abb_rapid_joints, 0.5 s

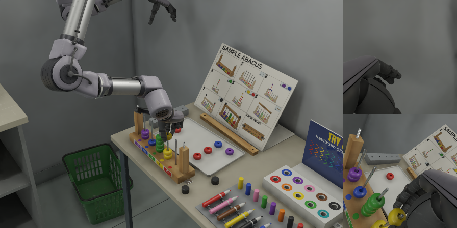R joints -41 31 114 55 -43 -52, 206 -315 133, 0 0 -100, 68 74 0, 26, tips 15 25 124, 22 66 126, 5 66 125, -12 42 56, -28 40 51. L joints -10 19 121 13 -73 10, 425 337 290, 0 0 -100, -100 0 0, 96, tips 15 12 123, 26 -105 124, 5 -106 125, -16 -106 122, -40 -102 103. Torso joints 708. Base. Camera -230 -1516 1073, 29 78 -55, 93 -36 0
T_ROB_R: MoveAbsJ [-41.1,30.6,114.1,54.7,-42.9,-52.4], vmax, fine, tool0;
T_ROB_R: g_MoveTo 26.1;
T_ROB_R: Set_thumb [14.7,24.9,124.0];
T_ROB_R: Set_index [22.1,65.6,125.7];
T_ROB_R: Set_middle [5.0,66.4,125.1];
T_ROB_R: Set_ring [-11.7,42.5,56.5];
T_ROB_R: Set_little [-27.7,40.1,51.1];
T_ROB_L: MoveAbsJ [-9.8,18.6,120.6,13.2,-72.7,9.8], vmax, fine, tool0;
T_ROB_L: g_MoveTo 96.0;
T_ROB_L: Set_thumb [15.0,12.0,123.1];
T_ROB_L: Set_index [25.9,-105.4,124.4];
T_ROB_L: Set_middle [5.0,-106.2,125.3];
T_ROB_L: Set_ring [-16.1,-106.3,121.7];
T_ROB_L: Set_little [-39.7,-102.0,103.2];
Set_torso [708.4];
Set_base [0.0,0.0,0.0];

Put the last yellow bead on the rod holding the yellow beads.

T_ROB_R: MoveAbsJ [-35.8,25.5,104.0,57.9,-43.3,-62.2], vmax, fine, tool0;
T_ROB_R: g_MoveTo 30.0;
T_ROB_R: Set_thumb [14.7,22.2,124.2];
T_ROB_R: Set_index [22.1,66.8,125.6];
T_ROB_R: Set_middle [5.0,68.9,125.2];
T_ROB_R: Set_ring [-11.8,42.4,56.6];
T_ROB_R: Set_little [-27.5,40.1,51.1];
T_ROB_L: MoveAbsJ [-9.8,18.5,120.6,13.2,-72.7,9.8], vmax, fine, tool0;
